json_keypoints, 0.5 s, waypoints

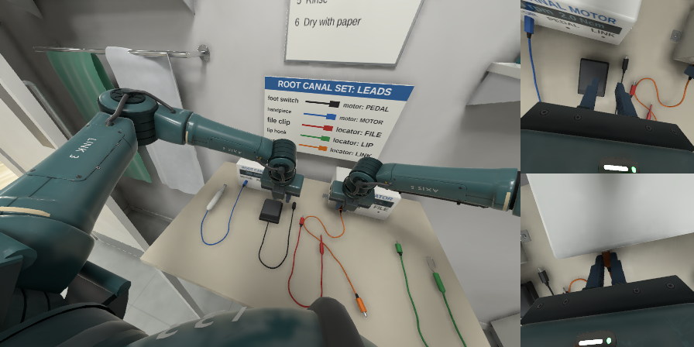R 569 -104 893, 31 1 -95, 1 -100 0, 12. L 501 91 941, 32 1 -95, 0 -100 -1, 30. Base. Camera 110 28 1353, 74 26 -63, 33 -94 0
{"right": {"points": [531.0, -105.2, 1007.2, 568.3, -87.9, 893.3, 568.7, -120.4, 893.1]}, "left": {"points": [463.5, 90.4, 1055.2, 501.3, 66.1, 941.1, 501.4, 116.5, 941.6]}, "base": [0.0, 0.0, 0.000]}

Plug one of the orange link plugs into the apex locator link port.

{"right": {"points": [543.9, -105.0, 1006.0, 584.1, -94.4, 893.0, 584.3, -114.9, 893.0]}, "left": {"points": [463.7, 90.3, 1055.1, 501.5, 66.0, 941.0, 501.5, 116.5, 941.5]}, "base": [-0.3, 0.0, 0.000]}
